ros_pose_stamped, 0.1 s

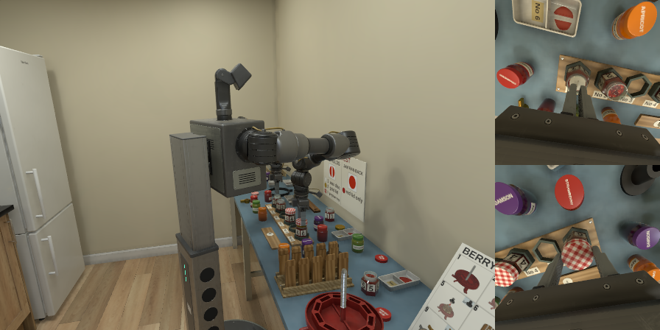R 389 -68 106, 0 0 -100, -43 -90 0, 55. L 531 343 115, 0 0 -100, -35 -94 0, 6. Base. Camera -448 -1095 692, 46 86 -22, 87 -49 -5
right_pose: {position: {x: 0.3886, y: -0.0680, z: 0.1057}, orientation: {x: 0.976, y: -0.220, z: -0.001, w: 0.001}}
right_gripper: {position: 0.0549}
left_pose: {position: {x: 0.5313, y: 0.3428, z: 0.1150}, orientation: {x: 0.984, y: -0.179, z: 0.001, w: 0.001}}
left_gripper: {position: 0.0063}
base: {forward: 0.0000, left: 0.0000, turn_left: 0.000}

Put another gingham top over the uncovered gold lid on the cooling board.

right_pose: {position: {x: 0.3875, y: -0.0669, z: 0.0930}, orientation: {x: 0.976, y: -0.220, z: 0.000, w: 0.001}}
right_gripper: {position: 0.0485}
left_pose: {position: {x: 0.5314, y: 0.3427, z: 0.1150}, orientation: {x: 0.984, y: -0.179, z: 0.001, w: 0.001}}
left_gripper: {position: 0.0082}
